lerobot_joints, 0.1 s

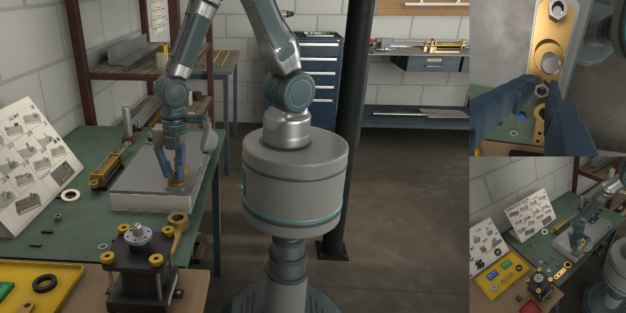R joints -36 20 134 0 26 -50, 337 219 930, -1 -1 -100, -100 7 1, 18. Torso joints 207. Base. Camera 69 1198 1441, 10 -91 -41, -99 -11 0
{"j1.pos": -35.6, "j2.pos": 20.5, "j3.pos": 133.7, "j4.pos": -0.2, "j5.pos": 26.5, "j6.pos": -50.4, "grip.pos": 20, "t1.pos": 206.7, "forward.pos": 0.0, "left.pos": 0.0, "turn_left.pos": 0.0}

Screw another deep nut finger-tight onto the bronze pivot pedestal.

{"j1.pos": -36.2, "j2.pos": 20.6, "j3.pos": 133.5, "j4.pos": -1.0, "j5.pos": 26.5, "j6.pos": -24.1, "grip.pos": 0, "t1.pos": 206.7, "forward.pos": 0.0, "left.pos": 0.0, "turn_left.pos": 0.0}
